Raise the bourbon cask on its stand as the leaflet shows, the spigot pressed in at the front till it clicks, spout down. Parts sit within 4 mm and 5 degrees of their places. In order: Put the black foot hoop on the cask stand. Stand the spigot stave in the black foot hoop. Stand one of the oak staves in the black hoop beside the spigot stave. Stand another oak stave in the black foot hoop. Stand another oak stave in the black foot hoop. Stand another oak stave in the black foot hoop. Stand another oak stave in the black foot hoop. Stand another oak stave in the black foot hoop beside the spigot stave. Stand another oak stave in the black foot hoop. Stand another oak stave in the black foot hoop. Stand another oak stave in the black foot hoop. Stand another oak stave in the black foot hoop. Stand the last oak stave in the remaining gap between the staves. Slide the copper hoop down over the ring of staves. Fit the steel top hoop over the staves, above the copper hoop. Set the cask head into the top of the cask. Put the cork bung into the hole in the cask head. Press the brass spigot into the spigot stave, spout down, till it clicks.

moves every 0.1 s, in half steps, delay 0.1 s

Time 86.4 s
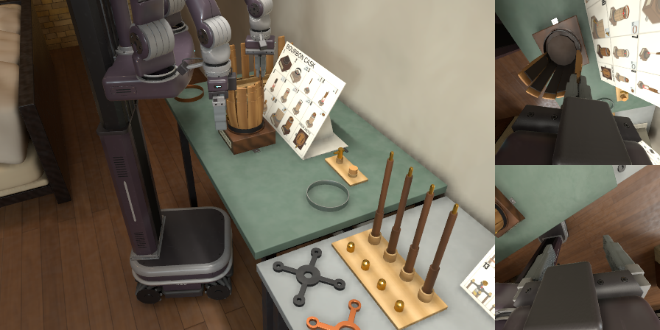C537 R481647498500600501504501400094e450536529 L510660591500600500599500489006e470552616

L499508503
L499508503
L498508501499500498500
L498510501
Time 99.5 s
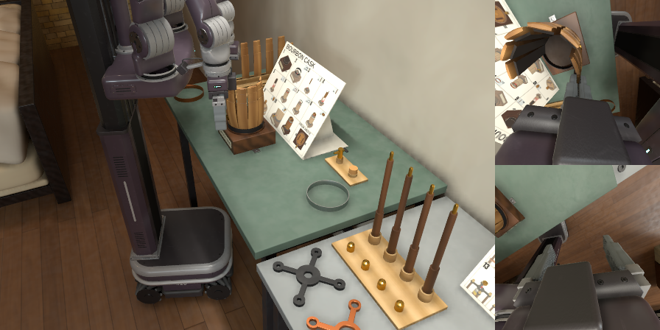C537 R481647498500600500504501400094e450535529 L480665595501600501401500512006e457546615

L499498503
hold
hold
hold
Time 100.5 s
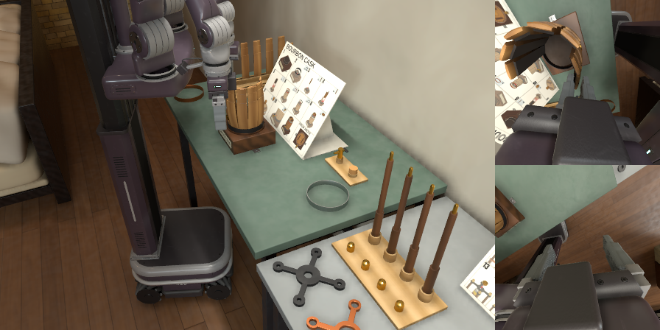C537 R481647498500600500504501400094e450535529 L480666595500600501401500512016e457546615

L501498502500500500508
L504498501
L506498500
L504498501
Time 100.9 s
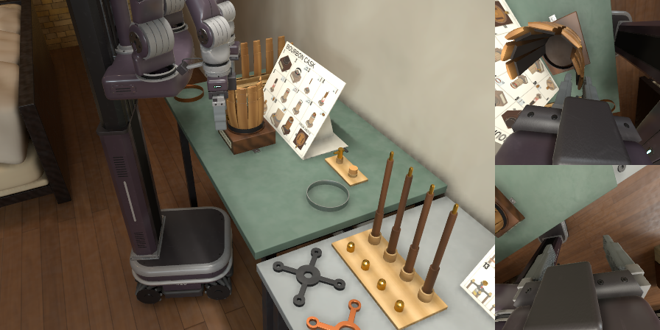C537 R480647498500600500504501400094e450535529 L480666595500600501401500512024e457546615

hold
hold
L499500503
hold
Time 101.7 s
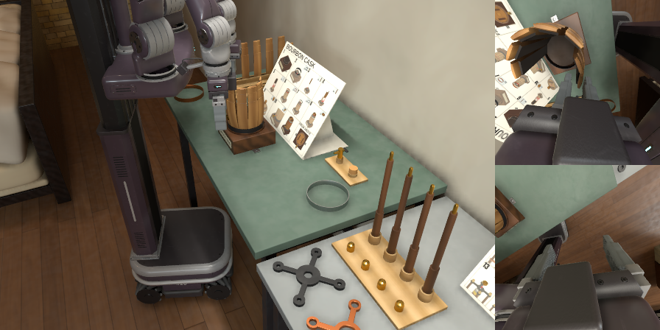C537 R481647498500600501504501400094e450535529 L481663595500600501401500512024e456545616

L504486553500472500500
L508498584500456500500
L517506604500446500500
L528512613500440500500
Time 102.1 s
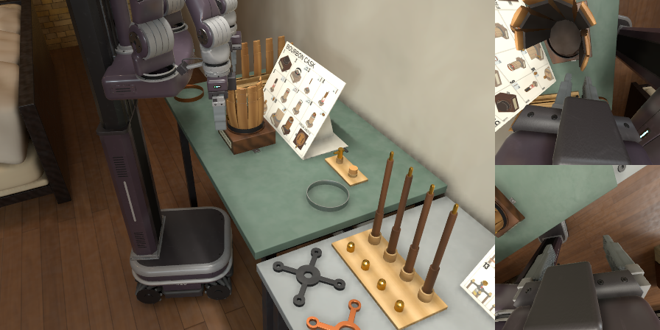C537 R480647498500600501504501400094e450535529 L482660605501600500400501493024e455542624

L533514617500436500500
L531514622502436499500
L521514625504436499500
L508516630504434501500
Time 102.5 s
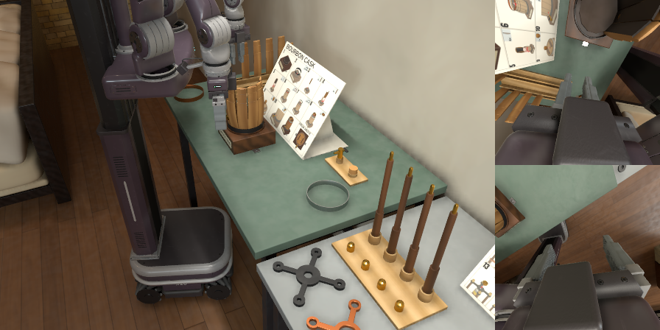C537 R481647498500600501504501400094e450535529 L490663633500600499416499445024e462543639

L498516631503434501500
L490516631502432499500
L490516631504432499500
L498516631504432501500
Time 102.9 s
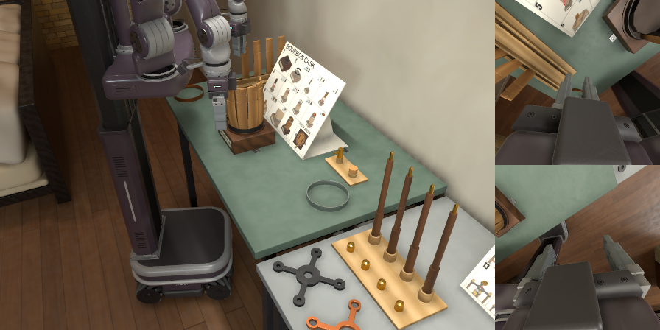C537 R481647498500600501504501400094e450535529 L490666656500600498447498415024e464545652

L508516630504432501500
L512514630504432501500
L512512629503434501500
L511512625503436501500
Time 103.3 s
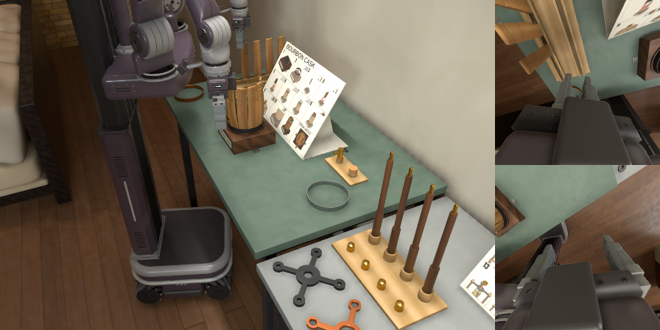C537 R481647498500600501504501400094e450535529 L491670684500600498494498400024e465550668

L508510603504448501500
L506504572504464501500
L503502541504478499500
L501500516502490499500
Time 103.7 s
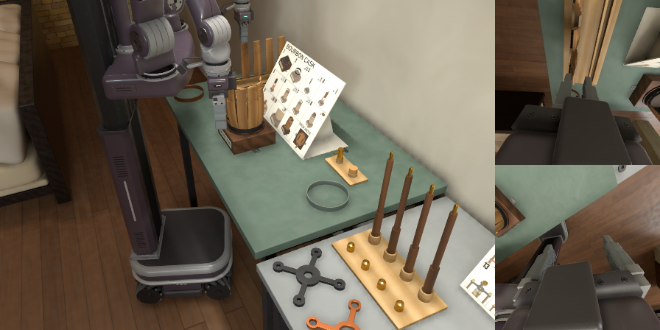C537 R481647498500600500504500400094e450535529 L493672705500600499531499405024e466556680

hold
hold
L498498501502500499500
hold
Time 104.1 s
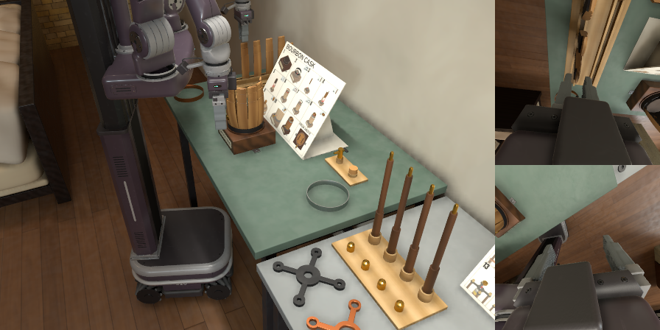C537 R481647498500600500504500400094e450535529 L493672707500600499535499406024e466556681

hold
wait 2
L499498498
L499498496
hold
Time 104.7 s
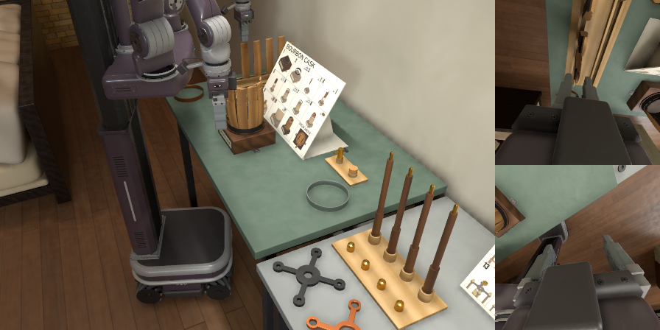C537 R481647498500600500504500400094e450535529 L493672707501600500535500406024e466556681

hold
hold
L499510498
L499520496
L499526496
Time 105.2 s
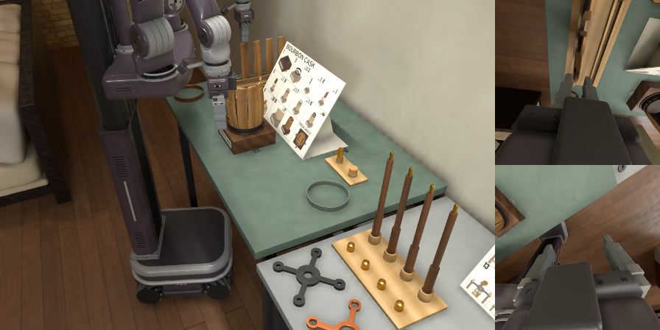C537 R481647498500600500504500400094e450535529 L493673707501600500535500406024e466557681

L499524498
L498514501
L497504499
hold
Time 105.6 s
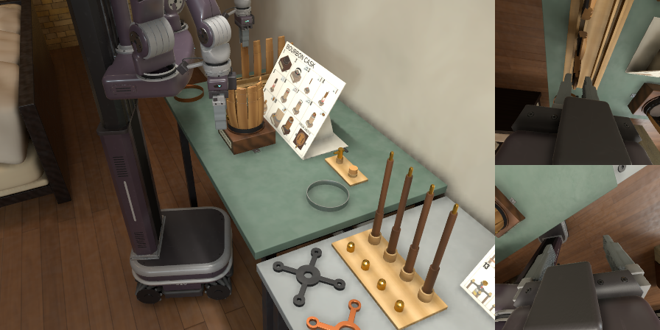C537 R481647498500600500504500400094e450535529 L494678707500600500535500406024e468560683

L497498499500500500476
hold
hold
hold
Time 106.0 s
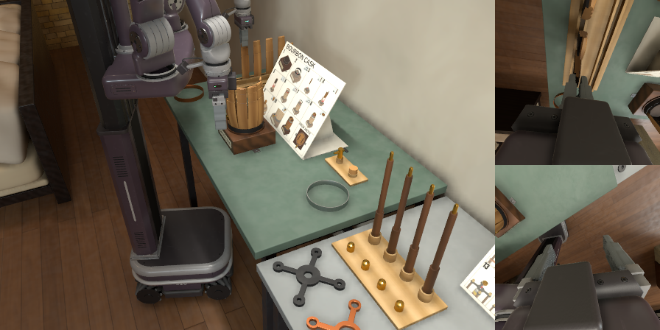C537 R481647498500600500504500400094e450535529 L493678706501600500535500406006e468560683

hold
hold
L497482499
L499464498
L498450494500504500500
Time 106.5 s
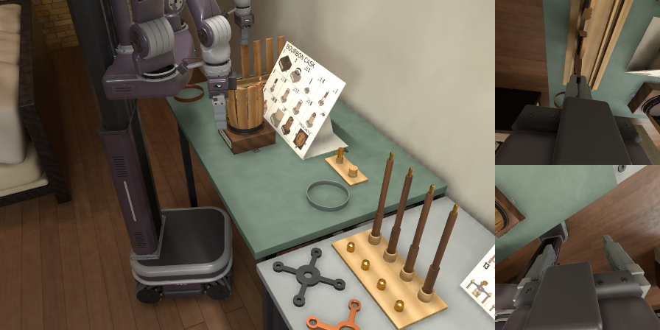C537 R481647498500600500504500400094e450535529 L493675706500600500535500406006e468559682

L498446486501510502500
L497446470500520500500
L493450452498534501500
L490456423498556501500
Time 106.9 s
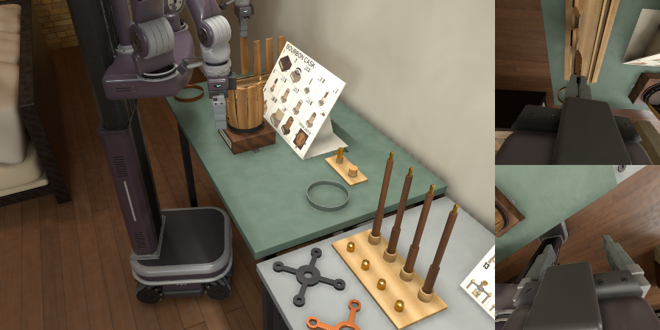C537 R481647498500600500504500400094e450535529 L493665702500600500525500403006e464551676

L489462399498574501500
L485468381498584501500
L485474375498590501500
L484482373498594501500
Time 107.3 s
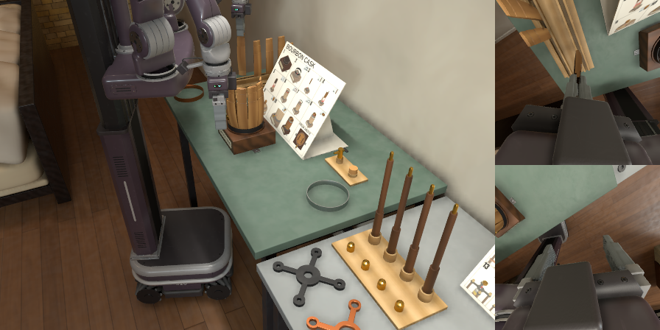C537 R481647498500600500504500400094e450535529 L491657680500600501471501404006e458543662

L484488373496594501500
L484492373496596499500
L484496373496596499500
L486498370496596501500
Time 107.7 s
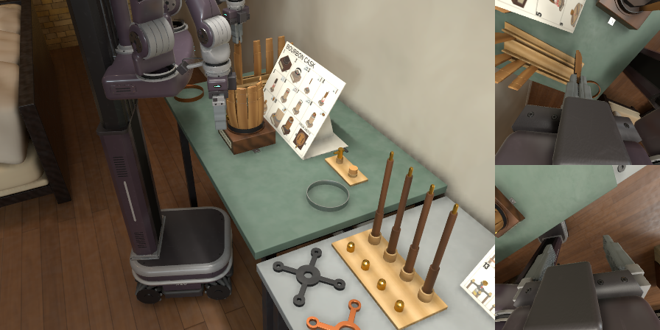C537 R481647498500600500504500400094e450535529 L488655653500600502416501445006e453538648

L486500370496594501500
L486500372496594501500
L485500375494594502500
L486504385494584502500
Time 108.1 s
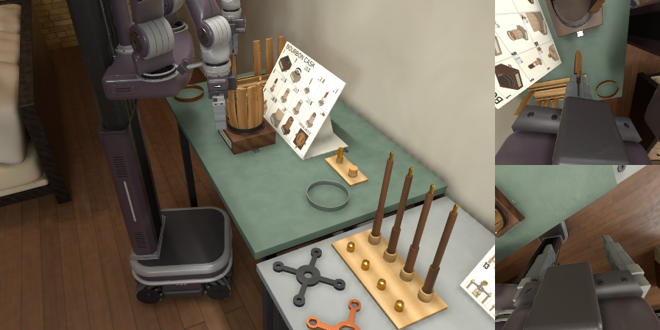C537 R481647498500600500504500400094e450535529 L485655626500600502401500511006e451538637

L489510399496574501500
L493510425496556501500
L495506451496538501500
L497502478
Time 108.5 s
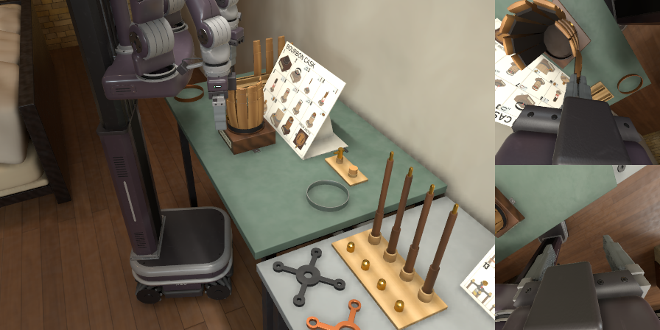C537 R481647498500600500504500400094e450535529 L483657606500600501417499556006e453540626

L498500494497506499500
L498500501
hold
hold
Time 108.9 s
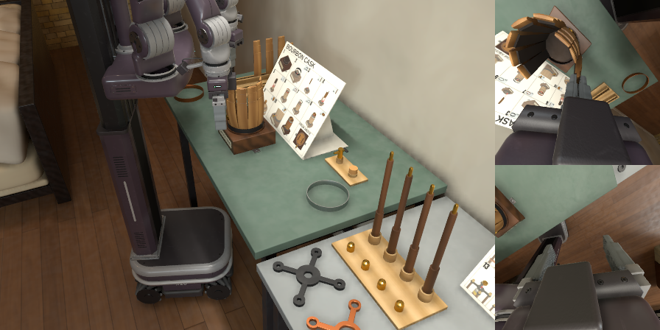C537 R480647498500600500504500400094e450535529 L483657605500600500420500560006e453540625

hold
hold
hold
L499500504
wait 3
L500498500
L501500496
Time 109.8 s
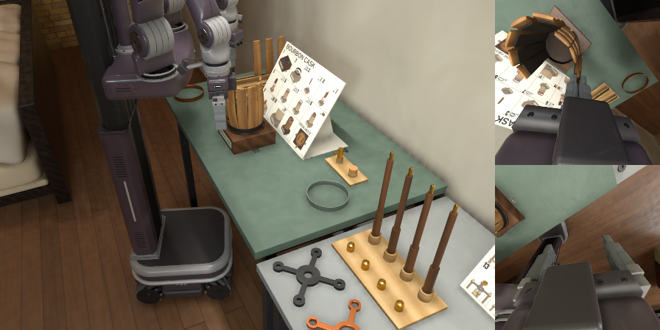C537 R481647498500600500504501400094e450535529 L483657605500600500420500560006e453540625

L500504494
L502506493
L502504493
L502506493
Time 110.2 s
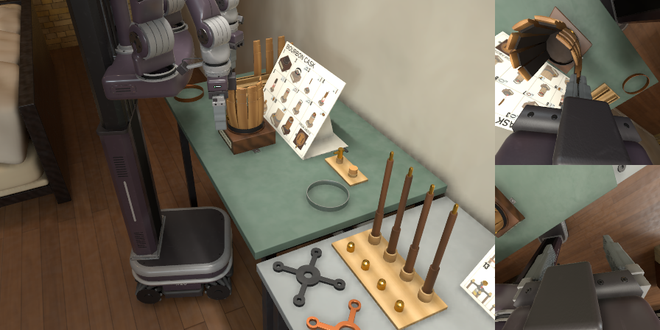C537 R481647498500600500504500400094e450535529 L483658603500600500420500560006e454541624

L499508496
L498508501
L499508503
L499510503
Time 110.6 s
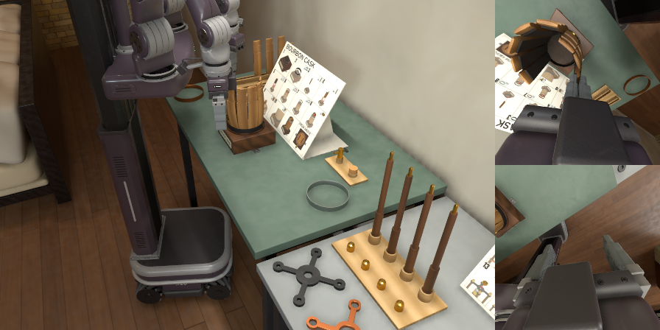C537 R481647498500600500504500400094e450535529 L484660602500600500420500560006e455542622

L499510503
L499510503
L498510501
L498510501
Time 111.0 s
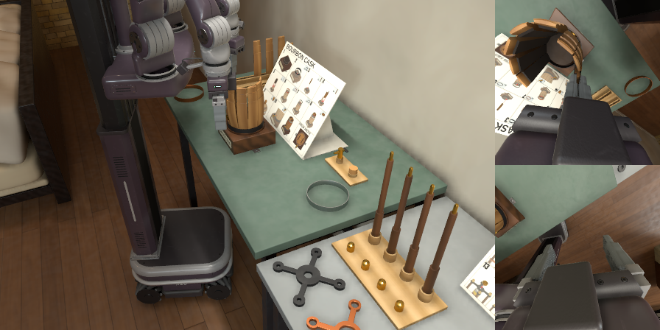C537 R481647498500600500504500400094e450535529 L484662602500600500420500560006e457544621

L498510501
L498510501
L498510501
L498510501
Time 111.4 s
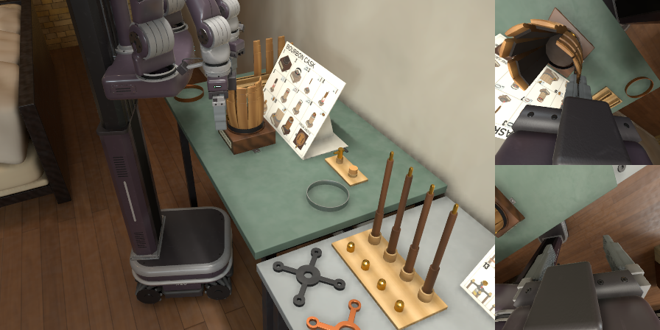C537 R481647498500600500504500400094e450535529 L484665602500600500420500560006e458545620

L499506503
L499498503
hold
hold
